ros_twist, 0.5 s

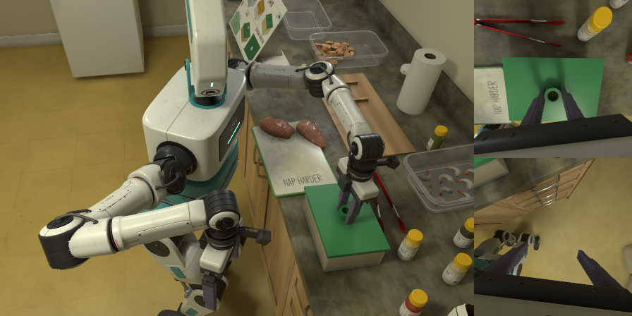R 269 -395 160, 0 0 -100, 0 -100 0, 128. L 508 -56 101, 0 0 -100, 61 -79 0, 40. Base. Camera 451 -846 1048, -23 66 -71, 94 34 2

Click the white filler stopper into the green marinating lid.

right_twist: {linear: {x: 0.000, y: 0.000, z: 0.000}, angular: {x: 0.00, y: 0.00, z: 0.00}}
right_gripper: {position: 0.128}
left_twist: {linear: {x: -0.001, y: 0.001, z: 0.021}, angular: {x: 0.00, y: 0.00, z: 0.00}}
left_gripper: {position: 0.070}
cmd_vel: {linear: {x: 0.000, y: 0.000}, angular: {z: 0.000}}
